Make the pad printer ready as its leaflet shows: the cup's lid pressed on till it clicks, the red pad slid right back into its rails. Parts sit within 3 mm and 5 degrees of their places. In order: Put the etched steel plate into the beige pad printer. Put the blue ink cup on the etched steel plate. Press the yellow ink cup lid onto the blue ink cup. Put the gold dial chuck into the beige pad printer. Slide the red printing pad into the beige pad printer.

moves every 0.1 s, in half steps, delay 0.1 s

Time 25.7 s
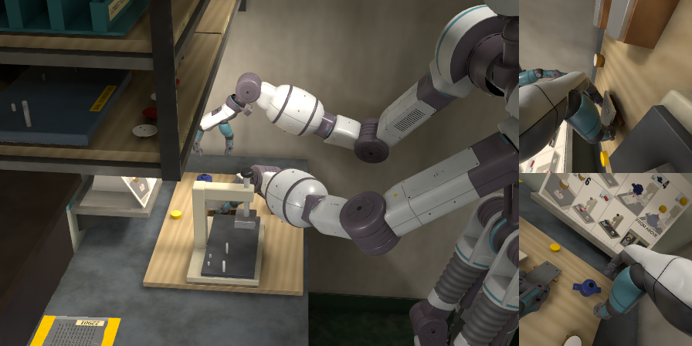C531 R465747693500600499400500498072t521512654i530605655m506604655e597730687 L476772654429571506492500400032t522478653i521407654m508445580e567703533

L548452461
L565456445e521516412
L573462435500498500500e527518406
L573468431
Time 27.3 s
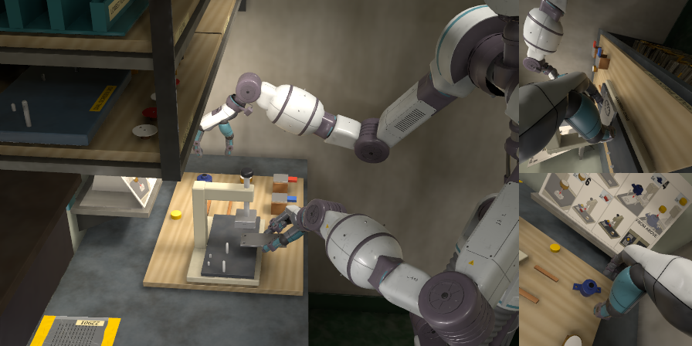C531 R465747693500600499400500498072t521512654i530605655m506604655e597730687 L512759590429570506492500400032t522478653i521407654m508445579e597701462

L477514440500500504500
L470510462502500504500
L472510482
L476506494500500502500
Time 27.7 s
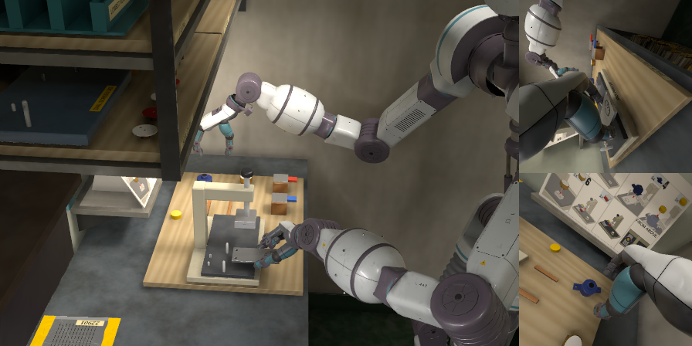C531 R465747693500600499400500498072t521512654i530605655m506604655e597730687 L505763576426567507492501400032t522478653i521407654m508445579e600696455

L488504500
hold
hold
hold
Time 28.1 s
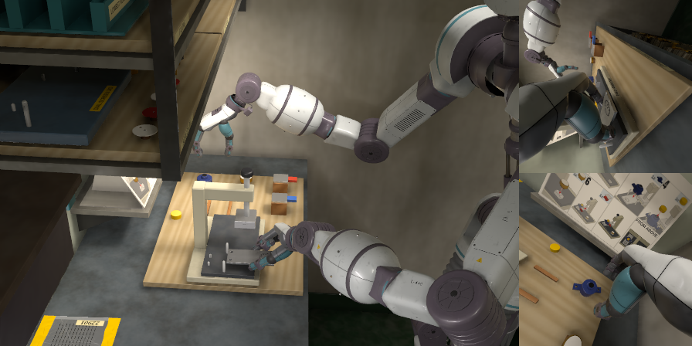C531 R465747693500600499400500498072t521512654i530605655m506604655e597730687 L503764576426567507492501400032t522478653i521407654m508445579e598695455

hold
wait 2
L490500504498500498500
L478502506
L466500506498502498500
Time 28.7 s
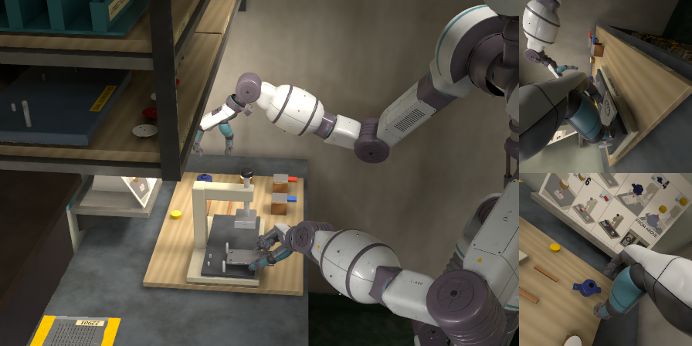C531 R465747693500600499400500498072t521512654i530605655m506604655e597730687 L502764576426567506492500400032t522478653i521407654m508445579e597694456

L464502506
L460496504
L462498502
L464498502
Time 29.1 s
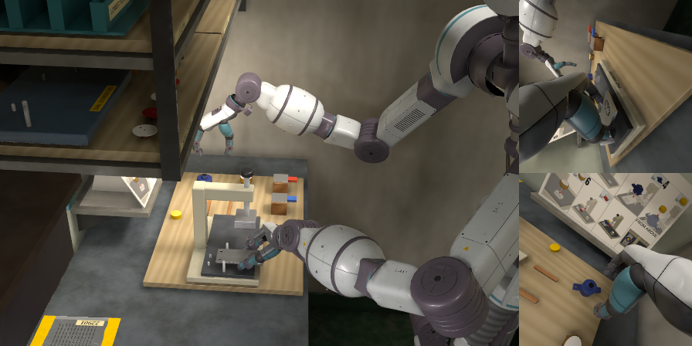C531 R465747693500600499400500498072t521512654i530605655m506604655e597730687 L494764577427568506491500400032t522478653i521407654m508445579e590690459

L470498504
L482504502500500498500
L490504500500500496500
L498506500500500494500
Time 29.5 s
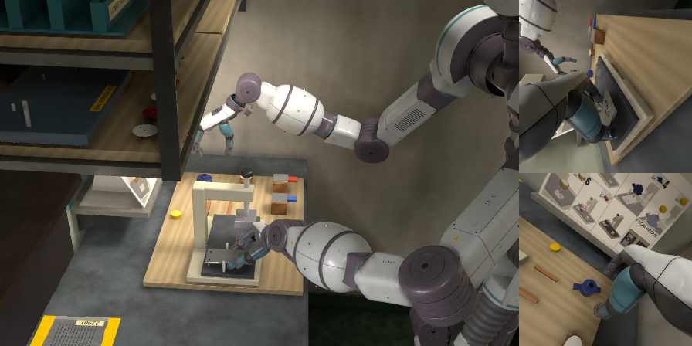C531 R465747693500600499400500498072t521512654i530605655m506604655e597730687 L488765578427568506491500400032t522478653i521407654m508445579e584686462

L498504500500500494500
hold
hold
hold
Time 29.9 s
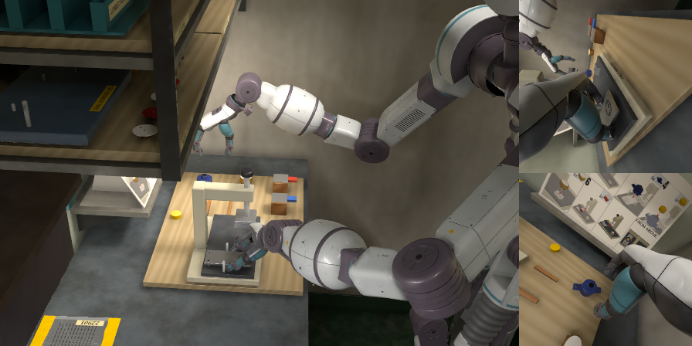C531 R465747693500600499400500498072t521512654i530605655m506604655e597730687 L488766578430571506491500400032t522478653i521407654m508445579e582683463

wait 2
L500502500t500482497i502518497
Lt500501500i500501500
L500500500500500500500i500499500
hold
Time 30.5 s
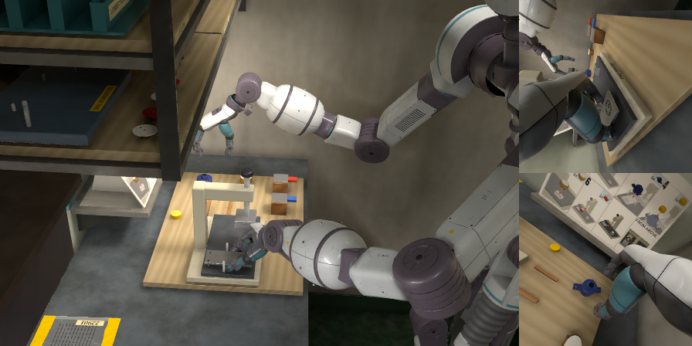C531 R465747693500600499400500498072t521512654i530605655m506604655e597730687 L488766578430571506491500400033t521479653i521406655m508445579e582683463

Lt500501500
Li500499500
Lt500506500i500495500m500500501
Lt500510500i500493500m500501507
Lm500500507
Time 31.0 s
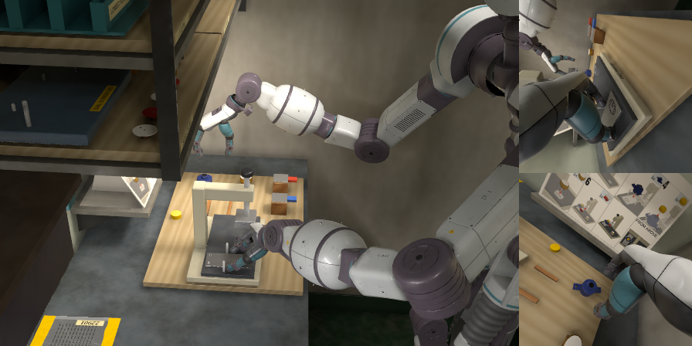C531 R465747693500600499400500498072t521512654i530605655m506604655e597730687 L488766578430571506491500400036t522481653i521404655m508445579e582683463

Lt500504500m500500507
Lt500499500m500500507
L500500500m500501506
Lt500498500m500500505
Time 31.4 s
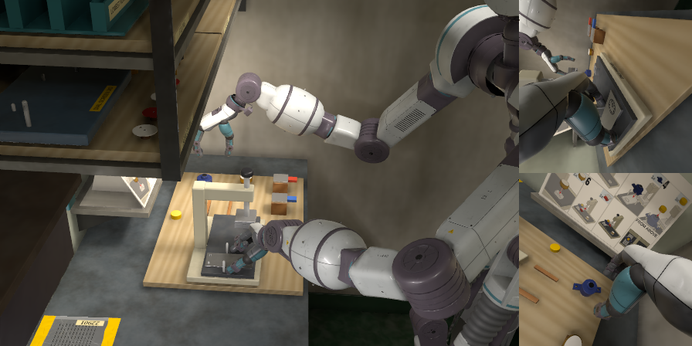C531 R465747693500600499400500498072t521512654i530605655m506604655e597730687 L488766578430571506491500400046t522488653i521398655m508445588e582683463

Lt500498500
hold
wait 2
R492510494500496500500 L510492498t500499500
R484524488500490502500 L520484492
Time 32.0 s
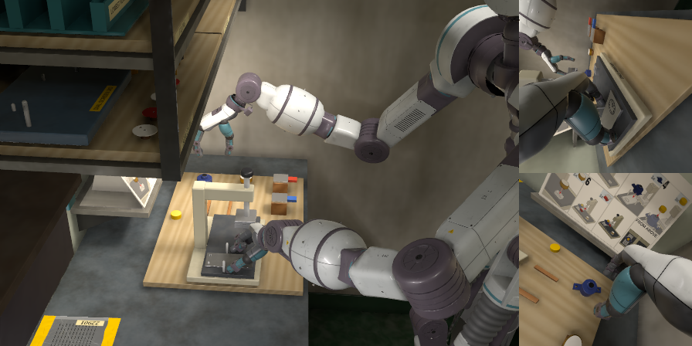C531 R465747693500600499400500498072t521512654i530605655m506604655e597730687 L488766578430571506491500400044t521486653i521398655m508445593e582683463

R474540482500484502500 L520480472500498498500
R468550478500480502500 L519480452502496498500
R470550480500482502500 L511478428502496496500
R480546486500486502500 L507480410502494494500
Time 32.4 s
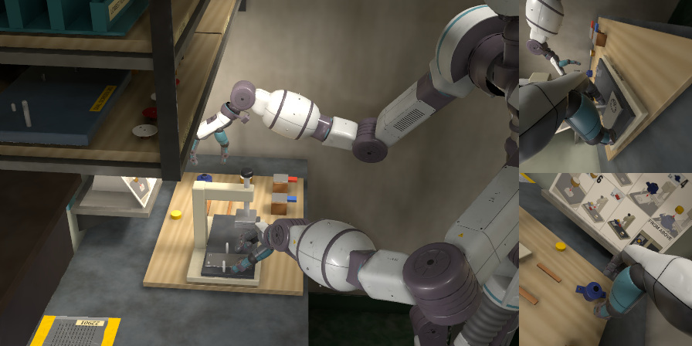C531 R460754690499600499401499487072t521512654i530605655m506604655e594729686 L492762572430572505493500400043t521485653i521398655m508445593e586682457

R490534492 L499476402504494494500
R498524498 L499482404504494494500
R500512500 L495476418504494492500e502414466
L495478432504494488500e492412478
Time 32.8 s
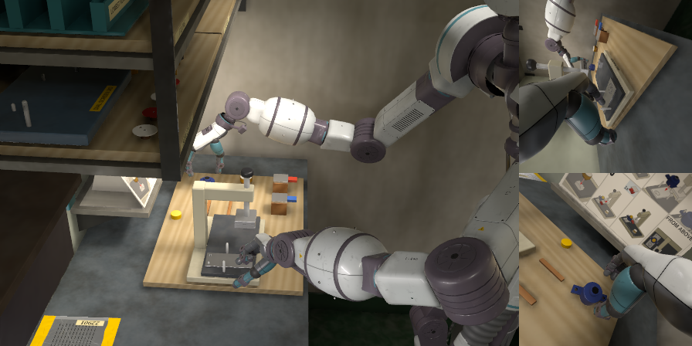C531 R458762688499600499402499481072t521512654i530605655m506604655e593729685 L493758552433574504497503400043t521485653i521398655m508445593e591668445

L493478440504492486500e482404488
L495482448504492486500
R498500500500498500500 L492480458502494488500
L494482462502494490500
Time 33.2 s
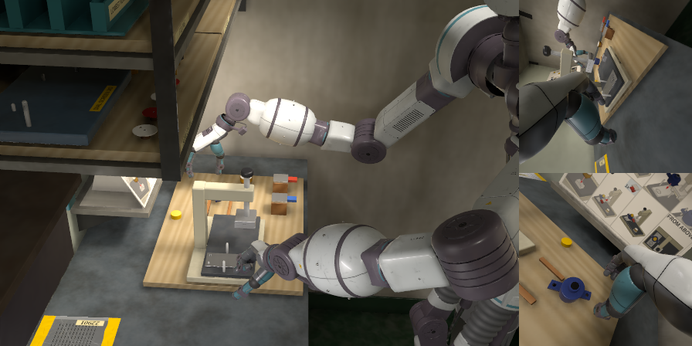C531 R458763688499600499402499481072t521512654i530605655m506604655e593729685 L492754539439579503503507400043t521485653i521398655m508445593e590651441

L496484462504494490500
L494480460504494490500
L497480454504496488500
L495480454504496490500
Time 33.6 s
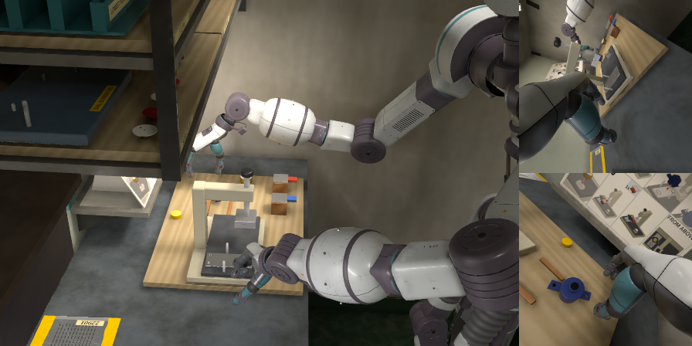C531 R457763687499600499402498480072t521512654i530605655m506604655e593729685 L491750530446584503508509401043t521485653i521398655m508445593e596654437

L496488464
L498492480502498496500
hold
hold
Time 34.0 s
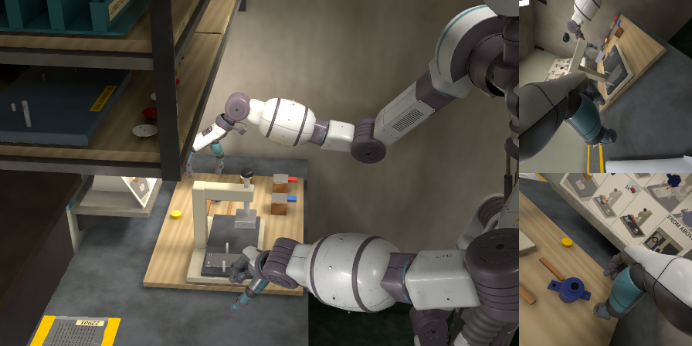C531 R457763687499600499402498480072t521512654i530605655m506604655e593729685 L491747523450586504510510401043t521485653i521398655m508445593e601656434

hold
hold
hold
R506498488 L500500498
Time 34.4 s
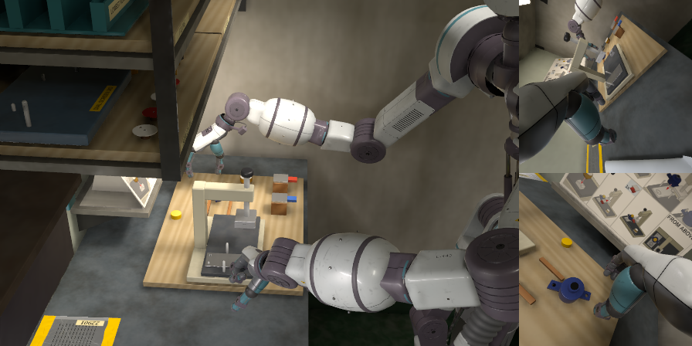C531 R457763688499600499402499480072t521512654i530605655m506604655e593729685 L491747523450587504511510401043t521485653i521398655m508445593e601656434

R514498474
R522496456500500498500 L500500500
R529496446
R529496446e522522474
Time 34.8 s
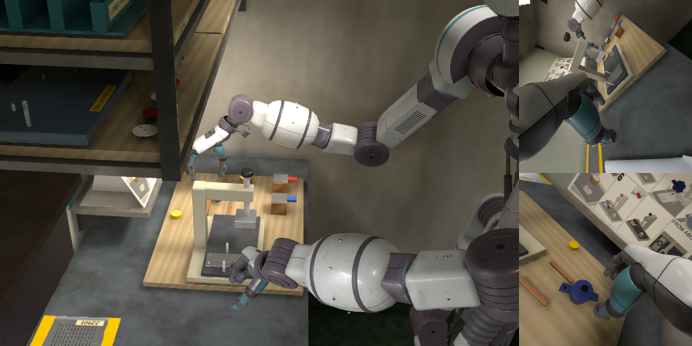C531 R460762682499600499402499480072t521512654i530605655m506604655e596731684 L491747523450587504511510401043t521485653i521398655m508445593e601656434

R526500456
R518502468
R510506482
R506506492
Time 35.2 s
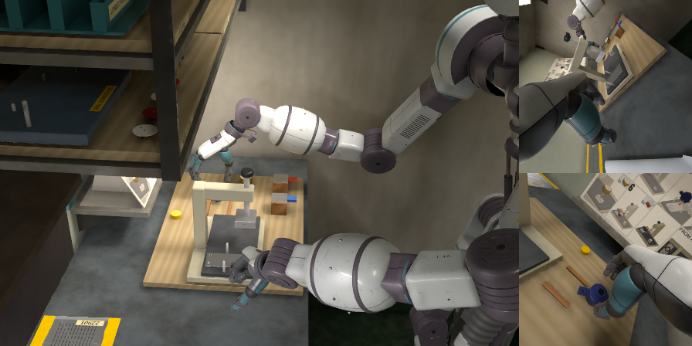C531 R466762672499600499402499480072t521512654i530605655m506604655e600735680 L491747523450587504511511401043t521485653i521398655m508445593e601656434

hold
R500500500
R500500500500502500500
hold
hold
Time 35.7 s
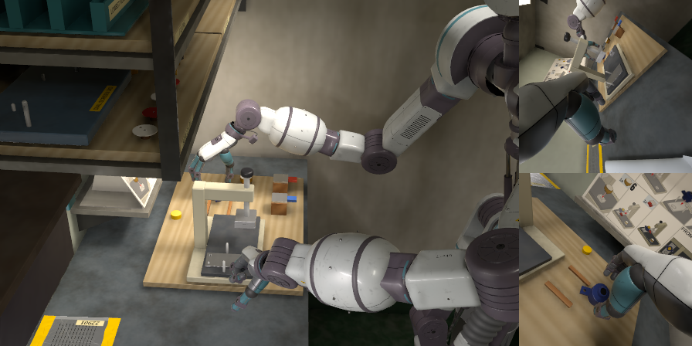C531 R466762672499600499402499481072t521512654i530605655m506604655e601736679 L491747523450587504511510401043t521485653i521398655m508445593e601656434

hold
R498510500t500503500i500497500m500496500
R498520500t500504500i500496500m500495500
R500530500t500504500i500496500m500495500
R500532500t500504500i500496500m500495500
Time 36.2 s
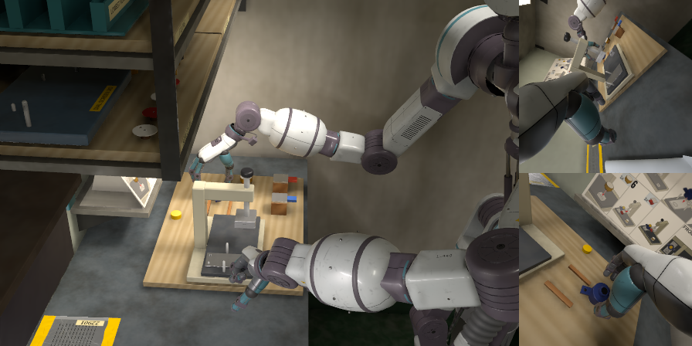C531 R466765672500600499402499481068t522514654i530602655m506601655e601736679 L491747523450587504511510401043t521485653i521398655m508445593e601656434

R500530500t500504500i500495500m500495500
R500522500t500504500i500495500m500495500
R500512500t500504500i500495500m500495500
Rt500504500i500494500m500495500
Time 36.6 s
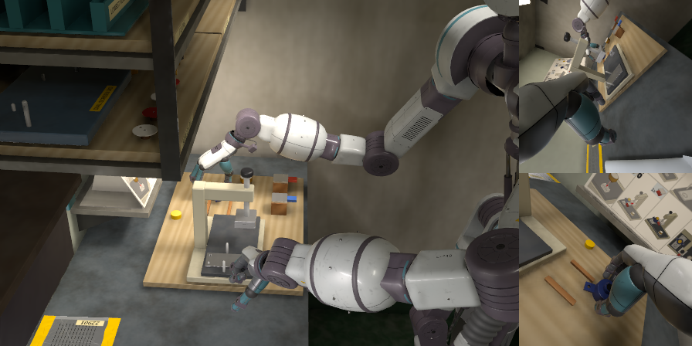C531 R466771672500600499402499481057t522518654i530597655m506595655e602737678 L491747523450587504511510401043t521485653i521398655m508445593e601656434

Rt500504500i500494500m500495500
Rt500504500i500494500m500495500
Rt500505500i500494500m500495500
Rt500499500i500494500m499500500
